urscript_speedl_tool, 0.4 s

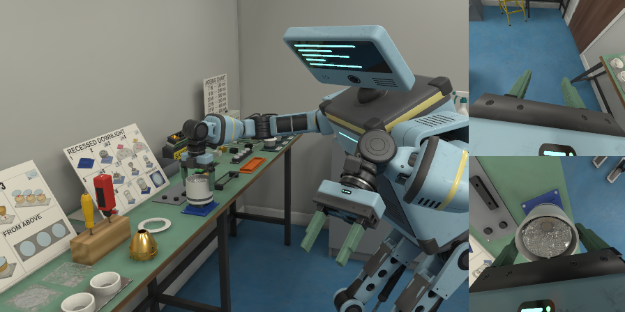R -151 553 1460, -1 100 0, 86 0 -51, 106. L 140 371 644, -54 65 -53, -71 0 71, 60. Base. Camera 647, -1 29 96, 100 3 0

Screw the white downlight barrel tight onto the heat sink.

speedl(in_tool([0.001, -0.001, 0.001, 0.00, 0.00, -2.09]), a=5) # right
rq_move(9) # right
speedl(in_tool([0.000, 0.000, 0.000, 0.00, 0.00, 0.00]), a=5) # left
rq_move(116) # left
set_base([0.000, 0.000, 0.000])
